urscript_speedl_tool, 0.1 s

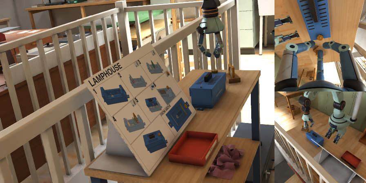R 257 367 1397, 1 100 -1, -36 1 93, 22, tips 0 -25 144, 14 8 142, -14 8 142. Base. Camera 521, -4 33 94, 99 13 0

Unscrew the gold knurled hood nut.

speedl(in_tool([0.005, 0.002, 0.042, 0.00, 0.01, 0.90]), a=5)
rq_move(187)
set_thumb([0.000, 0.000, 0.000])
set_index([0.000, 0.000, 0.000])
set_middle([0.000, 0.000, 0.000])
set_base([0.000, 0.000, 0.00])
